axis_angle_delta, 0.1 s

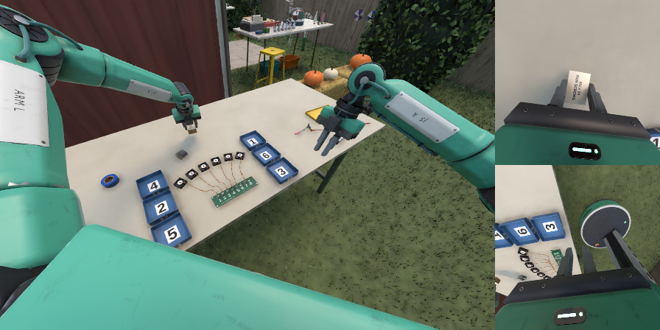R 560 -111 199, -22 19 -96, -67 -75 0, 19. L 715 462 76, 31 23 -92, 58 -81 0, 39. Camera 132 21 566, 63 17 -76, 25 -97 0

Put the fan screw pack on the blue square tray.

right position: 0.0 0.0 0.0
left position: -0.2 0.0 0.1; rotation: -0.09 0.12 -0.99 0.5; gripper: 2.9
